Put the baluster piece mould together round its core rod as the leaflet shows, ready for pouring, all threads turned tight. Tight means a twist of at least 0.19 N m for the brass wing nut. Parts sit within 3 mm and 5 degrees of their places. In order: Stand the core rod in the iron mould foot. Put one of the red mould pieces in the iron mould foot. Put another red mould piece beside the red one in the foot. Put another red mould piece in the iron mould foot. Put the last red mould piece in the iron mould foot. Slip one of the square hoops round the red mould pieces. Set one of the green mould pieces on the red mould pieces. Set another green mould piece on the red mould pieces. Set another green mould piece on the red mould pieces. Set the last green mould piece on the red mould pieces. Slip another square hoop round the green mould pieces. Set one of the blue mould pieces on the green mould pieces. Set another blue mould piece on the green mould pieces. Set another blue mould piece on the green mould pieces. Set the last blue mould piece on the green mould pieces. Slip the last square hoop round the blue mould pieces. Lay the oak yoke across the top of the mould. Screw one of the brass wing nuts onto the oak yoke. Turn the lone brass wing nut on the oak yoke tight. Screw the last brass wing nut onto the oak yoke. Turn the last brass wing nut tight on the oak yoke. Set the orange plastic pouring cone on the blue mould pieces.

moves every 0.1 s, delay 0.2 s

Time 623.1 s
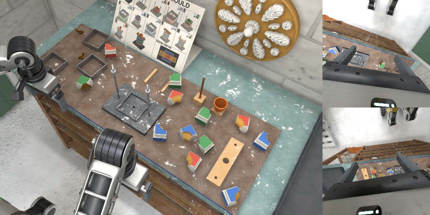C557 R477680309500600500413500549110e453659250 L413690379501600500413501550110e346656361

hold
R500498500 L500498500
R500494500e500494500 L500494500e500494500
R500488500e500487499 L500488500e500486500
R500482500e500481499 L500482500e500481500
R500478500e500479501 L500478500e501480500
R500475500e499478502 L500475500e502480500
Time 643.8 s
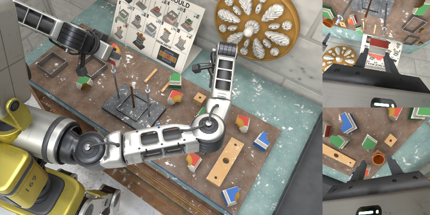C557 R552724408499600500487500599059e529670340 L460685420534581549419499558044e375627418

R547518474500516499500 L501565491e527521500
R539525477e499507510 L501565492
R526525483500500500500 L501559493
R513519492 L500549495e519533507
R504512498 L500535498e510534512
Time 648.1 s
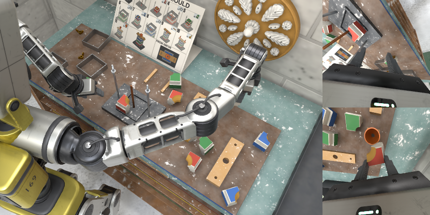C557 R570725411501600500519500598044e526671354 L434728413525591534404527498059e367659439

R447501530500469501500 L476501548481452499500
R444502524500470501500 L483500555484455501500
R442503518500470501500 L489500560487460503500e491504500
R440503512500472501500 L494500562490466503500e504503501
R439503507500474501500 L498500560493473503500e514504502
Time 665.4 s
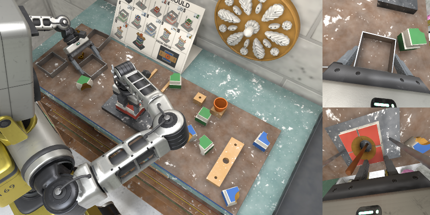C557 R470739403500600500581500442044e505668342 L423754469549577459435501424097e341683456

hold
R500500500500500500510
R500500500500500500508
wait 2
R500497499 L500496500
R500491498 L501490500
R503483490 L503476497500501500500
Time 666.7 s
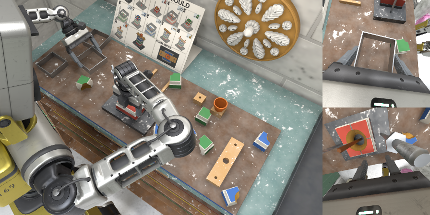C557 R474730394501600501581500442052e509662331 L426737466546578458431502428097e339680455

R559502488505500496500 L525449474505521503500
R561503500504499497500 L524449474504523503500
R561503510503499497500 L524450474503524503500e551484512
R560501518503500497500 L525449473502525503500e553477507
R559501522502500498500e499505513 L526456471500528502500
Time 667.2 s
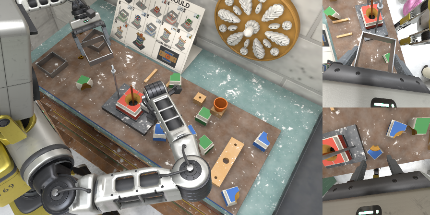C557 R502730381507599511582501442059e516664307 L439709452525584453409503458097e356675461

R557502525501500499500e498505524 L529469468498531502500
R552508527501500499500e497510530 L532484465496533502500
R543518525e495515531 L534496463493533502500e566491484
R530521518 L535508462491531502500e562493478
R515518510 L535519462490528501500e560497473
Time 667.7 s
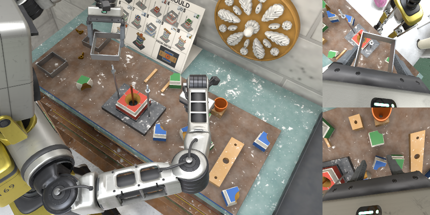C557 R534732393509599513582500443059e515669315 L454689435492584447401499513097e390664461

R505512505 L529533468491521500500e548506476
L520549479494512500500e530519485
L511559489497506500500
L505563495498503499500
L502558497
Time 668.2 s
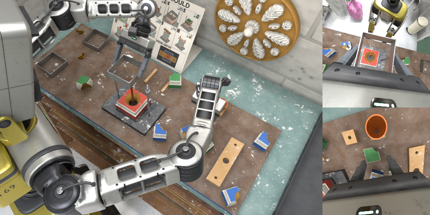C557 R543740398510599514582500443059e514674323 L470703417465575444417502556097e418666449

L501547498
L501533500
L500520500
L500510500
hold
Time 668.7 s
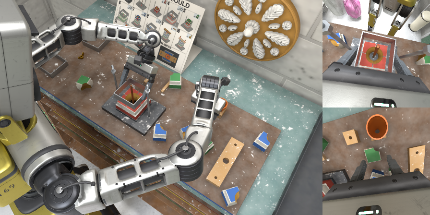C557 R543740398510599514582500443059e514674323 L472731415463574444419504558097e420681448

hold
hold
R497506502 L500502500
R494512504 L500504500
R495516504500500501500 L500504499
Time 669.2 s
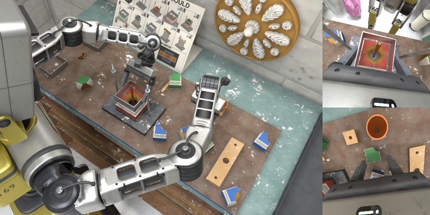C557 R543740398510599514582500442059e514674323 L472734415464574444419504558097e420682447

R498516501 L500502498
R500513500 L500503498501500501500
R500508500 L500504499503500501500
R500504500 L500506500503500501500
R500501500500500500474 L500507500503500500500
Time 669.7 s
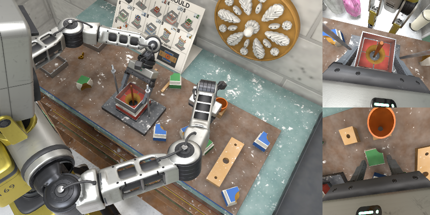C557 R541747399509599514582501442059e513678325 L472736415463575445419503558097e421683447

R500500500 L500509500
L500509500
L500506500
hold
hold
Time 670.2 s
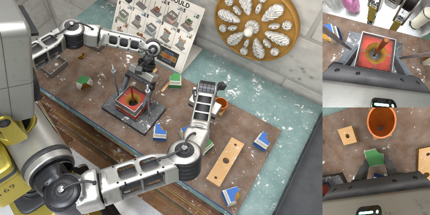C557 R541748399509599514582501442044e513678325 L472740415463577447419501558097e421684446

hold
L500500500500500501500
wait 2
L500500500500500500510
L500500500500500500507
R500499500 L500499500
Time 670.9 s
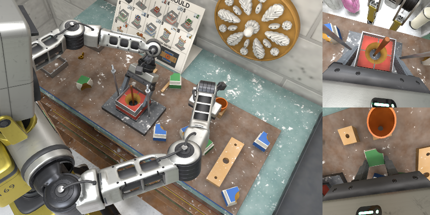C557 R541748399509599514582501442044e513678325 L472740415463577447419500558097e422685446

R499493499 L500494500
R497483499 L500485500
R490467495 L500469500e498481503
R481454491 L499454501
R466455484 L499443501501500500500
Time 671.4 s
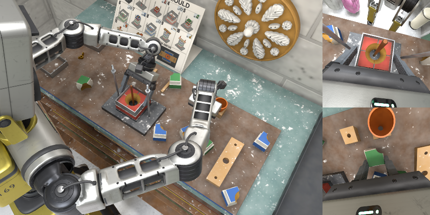C557 R540745399509599514582501442044e514676324 L472737415463577447419500558104e421683447

R453465479 L499439503501500500460
R445477477 L498439506501500500460
R440486479 L495443511502499499469e495467499
R437490483e498485492 L488458525506498497500e484464504
R435490487 L479477539510497495500e472467511
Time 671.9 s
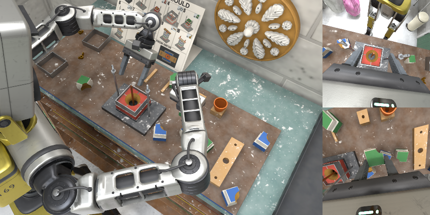C557 R520725390510598515582501442044e516664310 L471707416463578449418500558064e420668448

R434491495499500500500 L472504544513496494500e459480518
R435491503 L467526542516496492500e451494522
R438491516500501500500 L463537536517496491500e444502522
R443491529 L460539529517495491500
R453493542 L457539521516495491500
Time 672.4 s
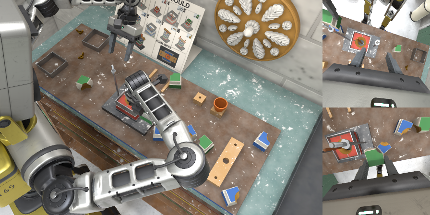C557 R485719386510599514582500442044e513656315 L459701435475590464415497552058e401655455

R464497549 L455538515515495491500
R477510541 L454537509513496492500
R489521528 L454536504511496493500
R497520515 L460538500508497495500
R500513506 L469538497505499497500
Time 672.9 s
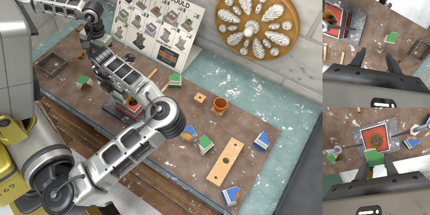C557 R462718407510599513581500442044e500654343 L435722447494599491410499543058e368662462

R500507501 L482530497503499499500
L492519499
L498509500
hold
L500500500
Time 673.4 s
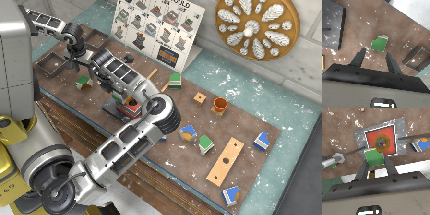C557 R460725411510598514581500442044e499658347 L421739447500600500408500540058e352671460

hold
R501500500 L499501500
R503501501 L498506500
R504503501500501499500 L498512500
R503504501 L498516500
R501505500 L499516500
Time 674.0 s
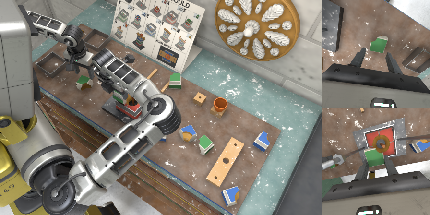C557 R461725411510598514581500442044e499658347 L421742447500600500408500540058e352671460

R500507500 L500512500
R500508500 L500507500
R500506500 L500504500
R499504500
hold
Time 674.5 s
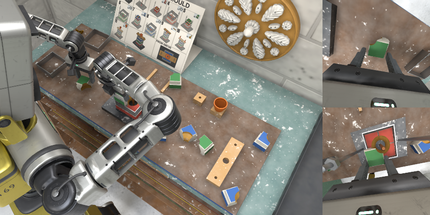C557 R462729411511598514581499441044e499659347 L420748447500600500408500540058e353673460

hold
L500500501500500500474
hold
L500499500
hold
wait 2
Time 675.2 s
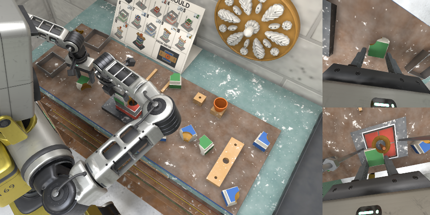C557 R462729411511598514581500441044e499660347 L420748447500600500408500540044e353673460

hold
hold
R500502499500500500510
R500502499500500500508
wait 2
R500496500 L501497500
R500490500 L502491501
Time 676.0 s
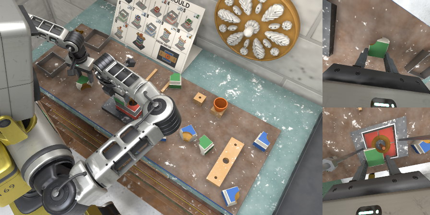C557 R462730411511598514581500441052e499660347 L420748447500600500408500540044e353673460

R503478497 L509481505
R507462491 L520470511500501500500
R515460479500505502507 L533468516500503500500
R527471464500515503500 L545474520500505500500e541482506
R537484456500527505500 L553479520500506500500
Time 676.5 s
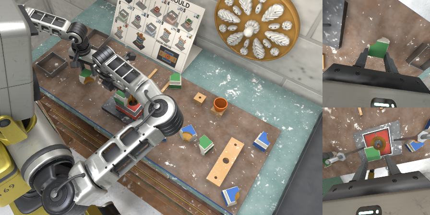C557 R464717408511598515580500440054e500655344 L427738450500600500409500541044e355671461

R543493455500539507500e522495445 L556480517500508500500
R547501458500548508500 L557481508500509500500
R548510463499552508500 L557481496501510499500
R550517468498553507500 L551482480501508499500
R552522472498551506500 L540482464
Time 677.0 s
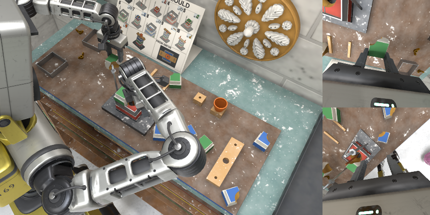C557 R486712385507599510525508403059e511651317 L456727457499600499416500554044e383663462

R553524477497548505500 L527483453500501500500
R555523481497544504500e503511483 L515485446e523486487
R556522486498535502500 L506496452
R557521490498524501500 L501512468
R555524493498514500500 L500519483
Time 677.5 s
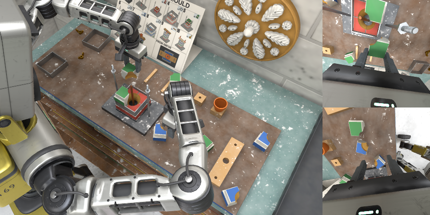C557 R515724372501600502438502422059e515659300 L473718434500600500419500558044e403657455

R548529497499506500500 L500516493
R533528499 L500508497
R516521500 L499503499
R505512501
R501505501
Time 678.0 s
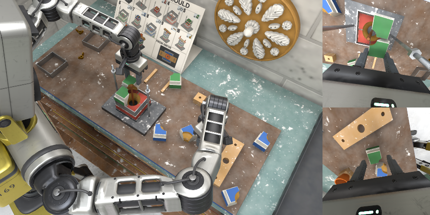C557 R540738368499600499424499435059e517667302 L473725427500600500419500558044e407659454

hold
hold
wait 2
R500500500 L501501498500500499500
L501503497500501499500
L501505497
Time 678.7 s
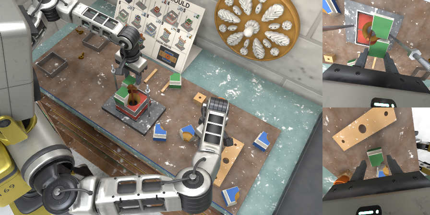C557 R540740369500600500424500435059e517669302 L473725427500600500419500558044e407659454

L501505498
L500506500
L500507501
L500506500
L500505500
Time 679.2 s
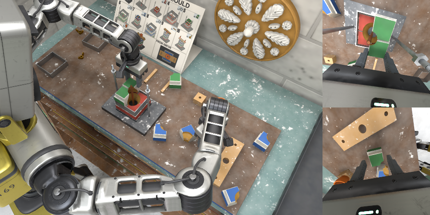C557 R540740369500600500424500435059e517669302 L473728426500600500419501559044e408660454

hold
hold
L500501500500500500510
L500501500500500500507
hold
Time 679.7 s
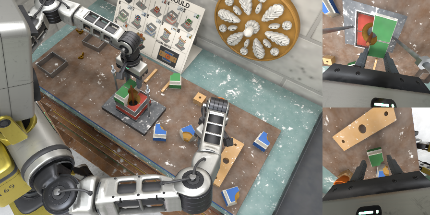C557 R540740368500600500424500435059e517669302 L473730426500600500419500559045e408661454

hold
L500499500
L500494500
L501485501
L506469503
L513458506500496499508
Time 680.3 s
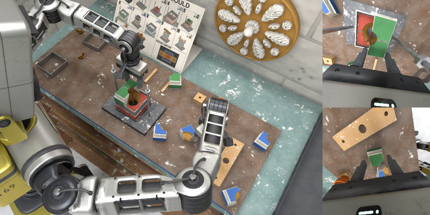C557 R540740369500600500424500435059e517669302 L473728426500600500419501559051e408661454

L524465511500477497500e509483490
L532480514498458495500e514488488
L532495514497449494500
L528506513496447494500
L526514512495447494500
